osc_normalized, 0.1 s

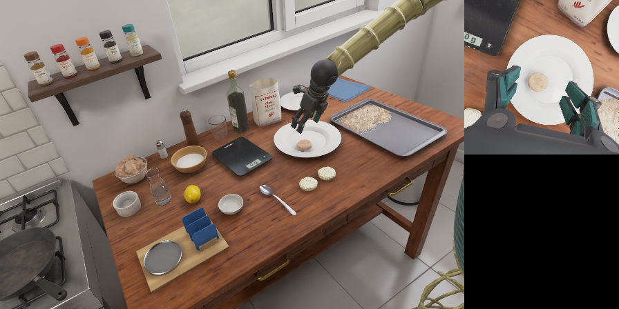R 641 -469 986, 33 -12 -93, -36 -93 0, 83. Base. Camera 292 495 1632, 48 -64 -60, -85 -49 -16

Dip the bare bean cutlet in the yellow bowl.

[0.010, -0.008, -0.060, -0.047, -0.095, -0.024, -0.49, 0.000, 0.000, 0.000]
